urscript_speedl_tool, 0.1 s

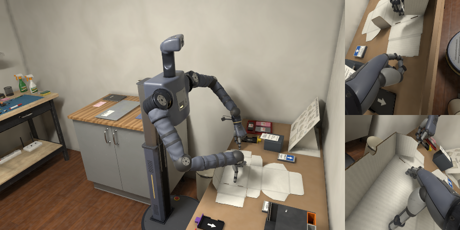R 317 986 1272, 2 100 1, 33 -1 94, 96, tips 14 -29 113, 21 120 115, 2 123 113, -13 122 111, -28 118 92. L 400 969 1611, -5 98 17, -27 -18 95, 0, tips 33 -78 95, 29 -109 121, 5 -40 64, -9 -38 59, -22 -37 55. Base. Camera 1789, -3 41 91, 100 7 0

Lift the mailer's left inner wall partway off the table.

speedl(in_tool([0.000, 0.000, 0.000, 0.00, 0.00, 0.00]), a=5) # right
rq_move(0) # right
set_thumb([0.000, 0.000, 0.000]) # right
set_index([0.000, 0.000, 0.000]) # right
set_middle([0.000, 0.000, 0.000]) # right
set_ring([0.000, 0.000, 0.000]) # right
set_little([0.000, 0.000, 0.000]) # right
speedl(in_tool([0.022, -0.040, -0.008, 0.00, -0.04, 0.04]), a=5) # left
rq_move(255) # left
set_thumb([0.000, 0.000, 0.000]) # left
set_index([0.000, 0.000, 0.000]) # left
set_middle([0.000, 0.000, 0.000]) # left
set_ring([0.000, 0.000, 0.000]) # left
set_little([0.000, 0.000, 0.000]) # left
set_base([0.000, 0.000, 0.00])
